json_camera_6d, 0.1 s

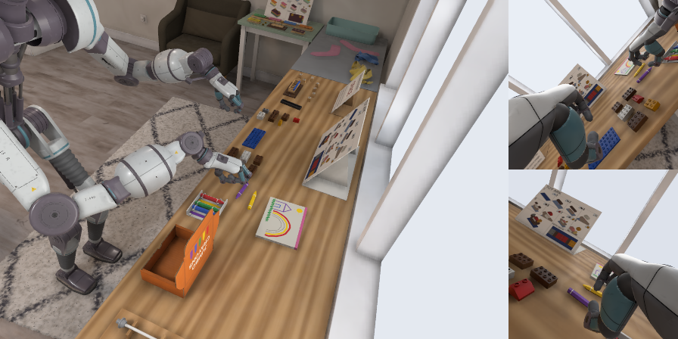R -70 54 1245, 19 70 69, 96 1 -28, 12, tips 24 35 133, 26 82 135, 9 54 93. L -95 -255 1419, 21 71 68, -82 -25 52, 13, tips 24 -35 133, 26 -82 135, 9 -55 93. Base. Camera 916, 12 -75 -66
{"right": {"position": [-0.070, 0.054, 1.245], "rotation": [0.200, -0.716, 0.669, 0.961, 0.008, -0.278], "gripper": 0.012, "thumb": [0.024, 0.035, 0.133], "index": [0.026, 0.082, 0.135], "middle": [0.009, 0.054, 0.093]}, "left": {"position": [-0.095, -0.255, 1.419], "rotation": [-0.533, 0.663, -0.526, -0.819, -0.249, 0.517], "gripper": 0.013, "thumb": [0.024, -0.035, 0.133], "index": [0.026, -0.082, 0.135], "middle": [0.009, -0.055, 0.093]}, "base": [0.000, 0.000, 0.000]}

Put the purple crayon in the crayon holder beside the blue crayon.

{"right": {"position": [-0.056, 0.051, 1.266], "rotation": [0.404, -0.693, 0.597, 0.894, 0.161, -0.418], "gripper": 0.013, "thumb": [0.024, 0.035, 0.133], "index": [0.025, 0.082, 0.135], "middle": [0.009, 0.055, 0.092]}, "left": {"position": [-0.095, -0.255, 1.420], "rotation": [-0.534, 0.662, -0.526, -0.819, -0.249, 0.517], "gripper": 0.013, "thumb": [0.024, -0.034, 0.133], "index": [0.025, -0.082, 0.135], "middle": [0.009, -0.055, 0.093]}, "base": [0.000, 0.000, 0.000]}
